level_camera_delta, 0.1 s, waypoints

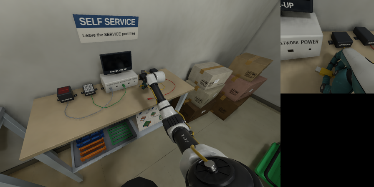R 52 517 675, -42 91 2, 5 0 100, 4, tips 18 33 106, 18 59 108, 7 45 62, -10 42 56, -22 42 51. Base. Head -35 35. Camera 548, 5 66 75, 100 -7 0

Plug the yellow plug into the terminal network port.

R485495495500520500496t500505497i502492496m500499500r500501499l500500500 B500500500 E503499
